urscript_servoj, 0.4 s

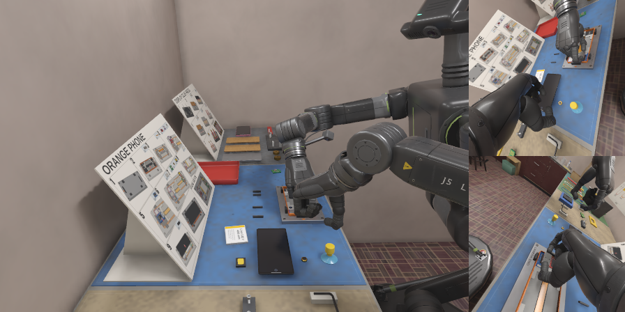R joints 85 9 -79 89 100 -63 -26, 396 143 29, -14 5 -99, -20 98 7, 12, tips 18 28 107, 17 65 108, 7 45 62, -10 42 56, -22 42 51. L joints 86 97 -66 130 98 -60 0, 379 333 107, 0 0 -100, -83 55 0, 14, tips 17 -26 106, 17 -67 107, 6 -44 74, -10 -40 66, -22 -39 60. Torso joints 182. Base. Camera 399 875 470, 25 -90 -37, -97 -25 -5
servoj([1.4918, 0.1626, -1.3840, 1.5613, 1.7382, -1.0994, -0.4510]) # right
rq_move(222) # right
set_thumb([0.018, 0.028, 0.107]) # right
set_index([0.017, 0.065, 0.108]) # right
set_middle([0.007, 0.045, 0.062]) # right
set_ring([-0.010, 0.042, 0.056]) # right
set_little([-0.022, 0.042, 0.051]) # right
servoj([1.5054, 1.6902, -1.1587, 2.2637, 1.7070, -1.0496, 0.0035]) # left
rq_move(217) # left
set_thumb([0.017, -0.026, 0.106]) # left
set_index([0.017, -0.067, 0.107]) # left
set_middle([0.006, -0.044, 0.074]) # left
set_ring([-0.010, -0.040, 0.066]) # left
set_little([-0.022, -0.039, 0.060]) # left
set_torso([0.182])
set_base([0.000, 0.000, 0.0000])

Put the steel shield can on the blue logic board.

servoj([1.4699, 0.1483, -1.3831, 1.5146, 1.7668, -1.1196, -0.4764]) # right
rq_move(255) # right
set_thumb([0.018, 0.034, 0.104]) # right
set_index([0.019, 0.057, 0.106]) # right
set_ring([-0.010, 0.042, 0.057]) # right
set_little([-0.021, 0.041, 0.052]) # right
rq_move(216) # left
set_index([0.017, -0.066, 0.108]) # left
set_ring([-0.010, -0.040, 0.067]) # left
set_little([-0.021, -0.039, 0.059]) # left
set_base([0.000, 0.000, 0.0002])
